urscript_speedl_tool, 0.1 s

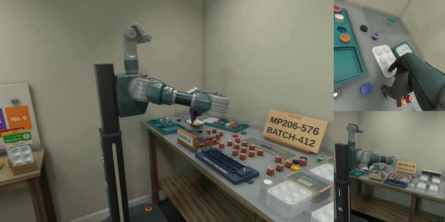R 162 411 1312, -5 100 1, 39 0 92, 23, tips 15 20 124, 15 74 125, 6 43 74, -10 40 66, -21 39 60. Base. Camera 488, -1 25 97, 100 4 0

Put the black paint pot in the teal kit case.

speedl(in_tool([-0.123, -0.049, 0.041, -0.01, -0.10, 0.00]), a=5)
rq_move(194)
set_thumb([0.000, 0.000, 0.000])
set_index([0.000, 0.000, 0.000])
set_middle([0.000, 0.000, 0.000])
set_ring([0.000, 0.000, 0.000])
set_little([0.000, 0.000, 0.000])
set_base([0.000, 0.000, 0.00])
